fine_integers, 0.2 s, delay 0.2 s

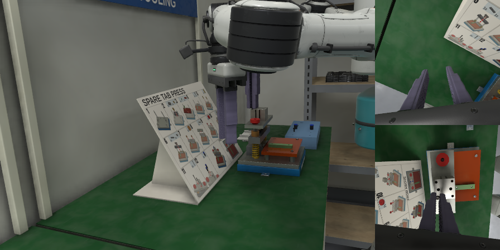R 445 -9 197, 1 0 -100, -100 0 -1, 7. L 360 300 178, 0 0 -100, 75 -67 0, 39. Base. Camera -11 934 370, 59 -78 -22, -80 -60 -6
44490,-907,19662,-22164,22183,-34,693,35990,29963,17774,28656,12840,-21,3882,0,0,0

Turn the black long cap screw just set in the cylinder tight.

44495,-904,19639,-22277,22079,-31,2193,35982,29953,17764,28648,12869,-39,3882,-2,-10,-2
